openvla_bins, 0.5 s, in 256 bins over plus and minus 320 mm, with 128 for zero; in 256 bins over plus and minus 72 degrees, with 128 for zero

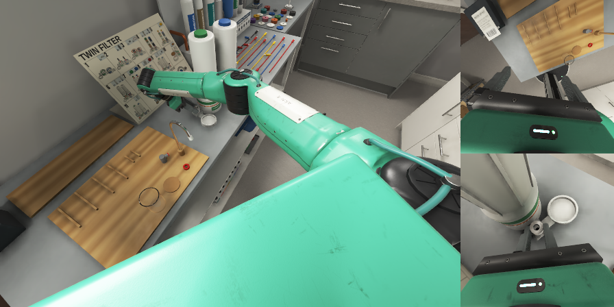R -159 -202 782, 63 27 73, 28 80 -53, 26. L -419 10 227, 0 55 84, 90 -36 24, 110. Base. Head -25 57. Camera 581, 0 -55 -84

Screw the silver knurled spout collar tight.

130 130 127 128 81 57 95 128 128 128 128 128 128 255 128 128 128 128 128
